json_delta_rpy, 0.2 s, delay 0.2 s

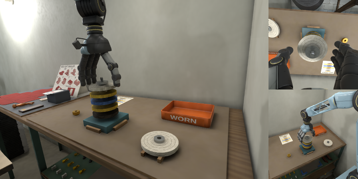R 631 113 198, 0 0 -100, 2 100 0, 136, tips 0 -81 177, 30 78 179, 0 78 178, -30 78 179. Base. Camera 230 -311 278, 81 54 -22, 54 -84 -7

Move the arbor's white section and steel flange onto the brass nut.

{"arm": {"grip": 0.72, "thumb": {"thumb_x": 0.0, "thumb_y": 4.9, "thumb_z": 0.7}, "index": {"index_x": 0.0, "index_y": -6.2, "index_z": 0.4}, "middle": {"middle_x": 0.0, "middle_y": -6.4, "middle_z": 0.4}, "ring": {"ring_x": 0.0, "ring_y": -6.5, "ring_z": 0.4}}}
